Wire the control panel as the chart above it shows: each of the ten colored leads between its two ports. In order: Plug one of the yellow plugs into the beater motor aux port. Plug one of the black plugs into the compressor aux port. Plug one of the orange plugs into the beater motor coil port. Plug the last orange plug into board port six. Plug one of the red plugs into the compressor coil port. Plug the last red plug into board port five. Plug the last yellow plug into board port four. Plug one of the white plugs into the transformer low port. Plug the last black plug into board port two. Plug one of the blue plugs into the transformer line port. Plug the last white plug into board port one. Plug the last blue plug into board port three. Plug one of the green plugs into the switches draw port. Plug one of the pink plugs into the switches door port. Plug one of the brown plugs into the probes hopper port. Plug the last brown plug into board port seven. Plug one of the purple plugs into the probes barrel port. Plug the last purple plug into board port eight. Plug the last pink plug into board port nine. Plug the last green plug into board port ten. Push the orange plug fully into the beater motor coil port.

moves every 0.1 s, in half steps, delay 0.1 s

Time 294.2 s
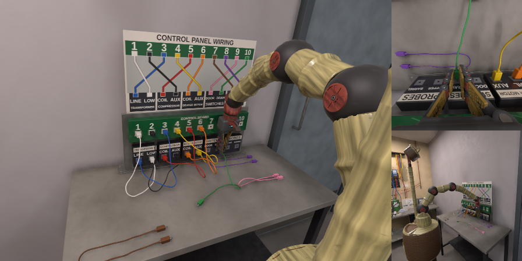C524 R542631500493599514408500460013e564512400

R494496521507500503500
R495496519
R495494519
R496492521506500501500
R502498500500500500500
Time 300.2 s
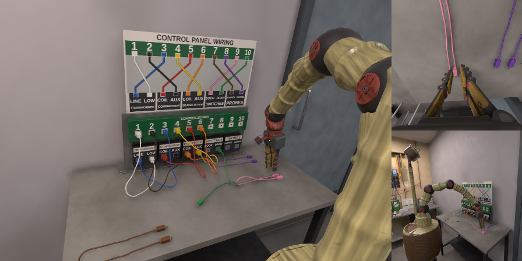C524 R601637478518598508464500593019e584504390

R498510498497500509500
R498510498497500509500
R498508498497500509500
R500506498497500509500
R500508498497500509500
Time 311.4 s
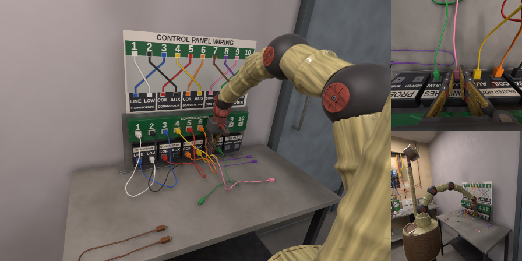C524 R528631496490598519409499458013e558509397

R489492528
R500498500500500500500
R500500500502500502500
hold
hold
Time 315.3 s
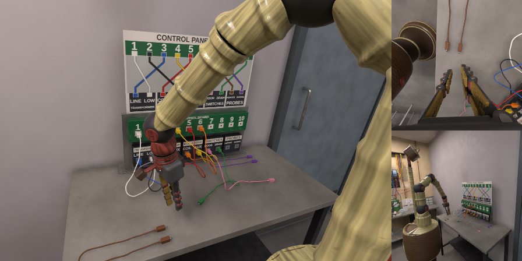C524 R491626386518597514445499584024e538483338

R472542444496518503500
R484532468498510502500
R493526483
R499514494
R502504498498500502500
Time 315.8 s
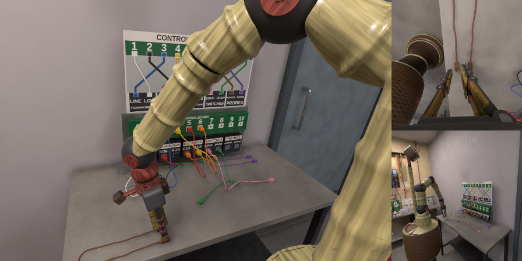C524 R485636375520597511455499589024e531487337

hold
R502498500
hold
hold
R504502499
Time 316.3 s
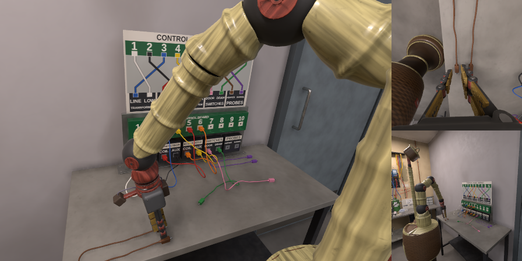C524 R485637375519598510455499589024e531488337

R504508499500502500500
R504518499
R504526501498502500500
R504530501
R504528499
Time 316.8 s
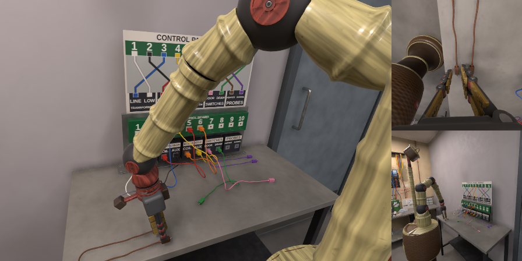C524 R485641375519598509456500590024e529490339

R504518497
R502510498500500500476
hold
hold
hold
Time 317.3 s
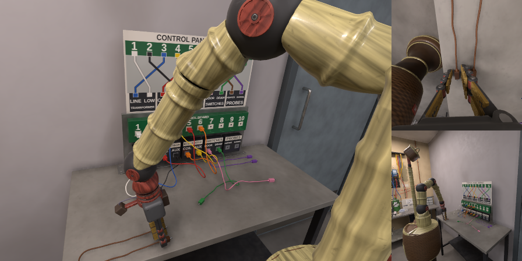C524 R485646376520598509457501590024e526493341

hold
hold
hold
hold
R504494499
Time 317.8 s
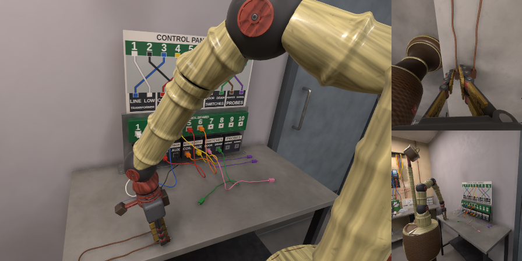C524 R485646376520598509457501590013e526493341

R504484499
R511470502
R539458513
R572454526
R603464540
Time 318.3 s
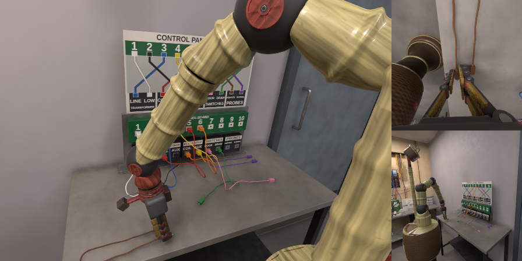C524 R490640378519598509456500590013e534487340

R619476551
R627484560502496498500
R624484567502490498500
R620484570502482498500
R617482574504476497500
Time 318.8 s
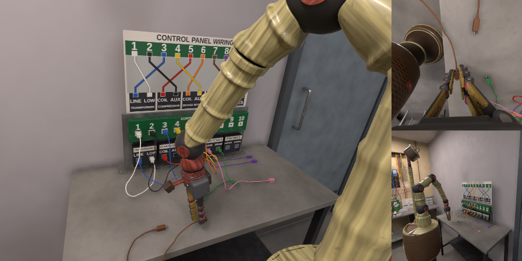C524 R520635393517598509453501588013e552481343

R617482574504472497500
R618482576503470495500
R618482576503470495500
R616482578502470498500
R616482577502470498500
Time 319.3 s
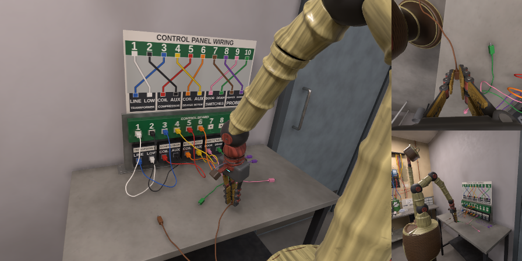C524 R550631412514598514432500573013e565478348

R616482578501472496500
R616480578503472495500
R618482578504470497500
R618482578502470498500
R618482578501470496500
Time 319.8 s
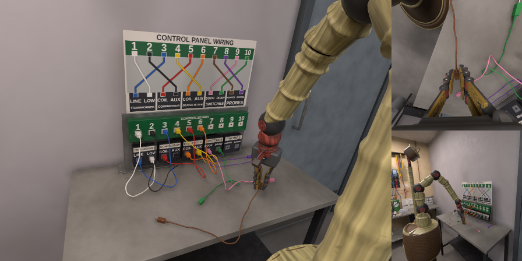C524 R576628430511598517417499556012e575476356

R616482578501472496500
R616482577502472498500
R616480577502470498500
R616482578502470498500
R611482583502470498500
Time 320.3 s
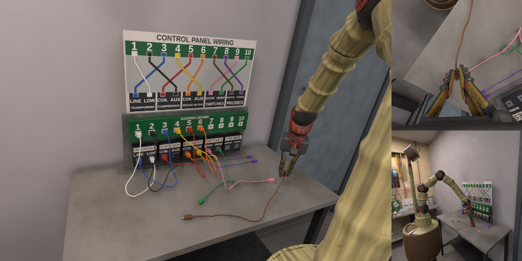C524 R608624453506598520404499529012e593480369

R596484590502472498500
R549490601502472498500
R491500605502472498500
R429506590502470498500
R389510569504470497500
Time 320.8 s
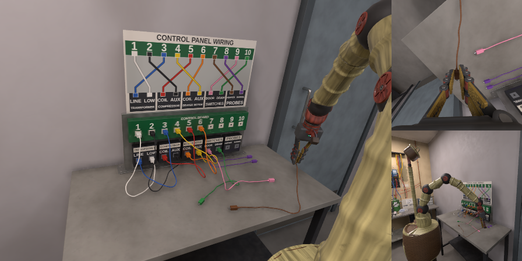C524 R621623478501598520400500504012e598491384

R369510550504470499500
R365510543502472502500
R365512543502472502500
R366516545502470502500
R365516543500470502500
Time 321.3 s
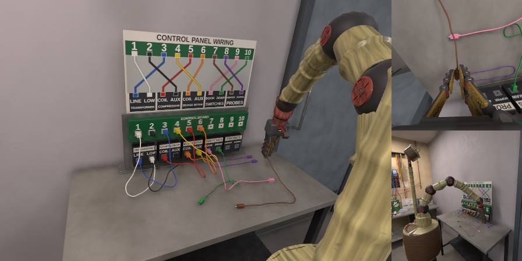C524 R589626491496598521402501478012e584497393

R369514540500472502500
R390510532502480502500
R418506521502488502500
R445502512502494502500
R463500509500496502500
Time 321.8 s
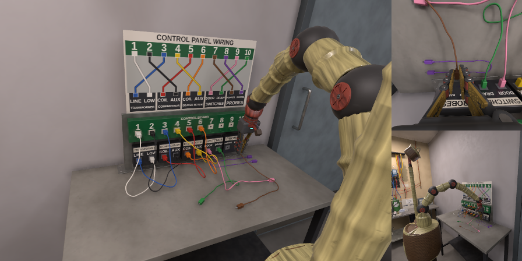C524 R563630500493598520408501461012e575503398

R477498506
R487498504
R494500499
hold
hold
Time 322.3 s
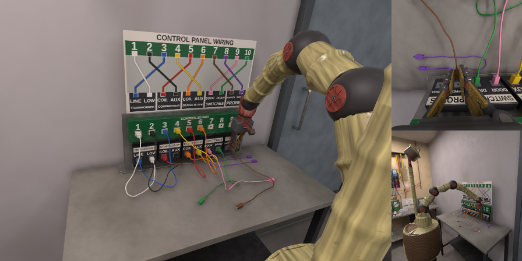C524 R557631502491598519408500460012e572505400

hold
R500496498
hold
R497496496
hold
hold
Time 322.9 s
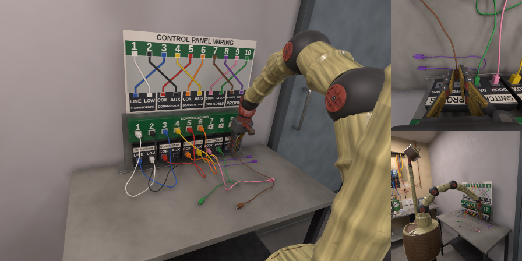C524 R557631502491598519408500460012e572505400

hold
R500496500
R498496502
R497496505
R495496507
R497496505500498502500
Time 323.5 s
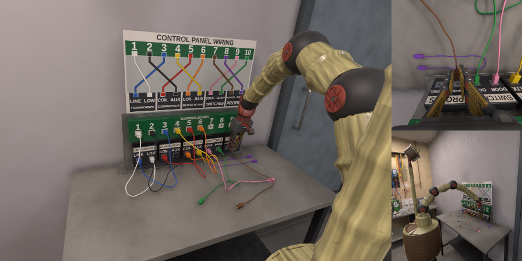C524 R556631502491598519408500460012e572506400

R498496502
R500498500
hold
hold
hold
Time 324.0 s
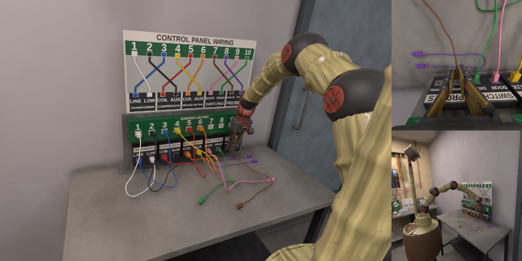C524 R556631504490598519409499459012e572507401

R500496498502500500500
R500496500
R498496502
R497496507
R496498509
R496498509
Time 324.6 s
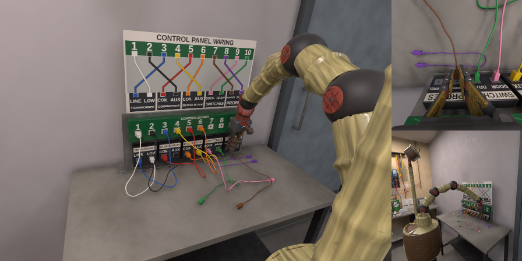C524 R555631505491598520409500459013e571508402

R496496509502502500500
R496496511
R495494515
R495494517504500501500
R495492519
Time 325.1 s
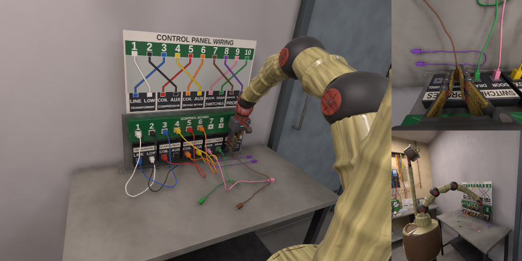C524 R555631506491598519409500459012e571509403

R494490521
R494488523506500501500
R494488523
R500498498500500500500
hold
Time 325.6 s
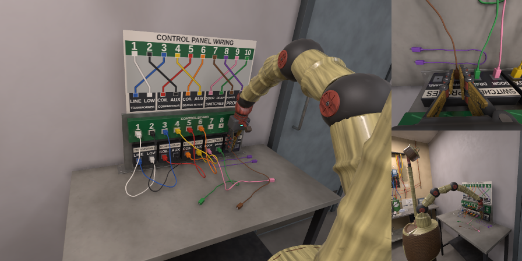C524 R554630507491598519409500458012e570511404

hold
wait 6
R500496498
hold
hold
hold
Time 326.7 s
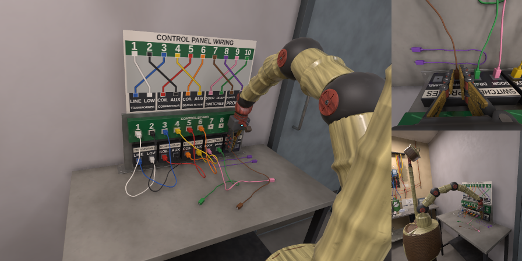C524 R554630507491598518409500459012e570510403

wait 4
R499496496500500500510
R499496496500500500509
hold
hold
R502496498
hold
